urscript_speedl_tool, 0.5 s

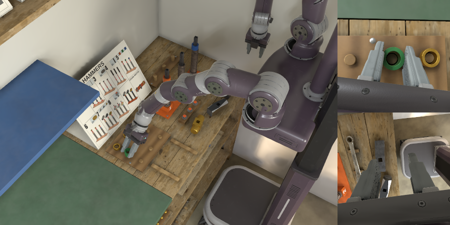R 399 1196 1291, 9 99 14, 89 -1 -46, 46. L -168 1420 899, -40 81 -43, -74 -1 67, 32. Base. Camera 1452, 1 79 62, 100 -1 0

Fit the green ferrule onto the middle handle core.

speedl(in_tool([0.000, -0.001, 0.000, 0.00, 0.00, 0.00]), a=5) # right
rq_move(130) # right
speedl(in_tool([0.033, 0.007, -0.090, -0.06, 0.00, 0.08]), a=5) # left
rq_move(195) # left
set_base([0.000, 0.000, 0.000])
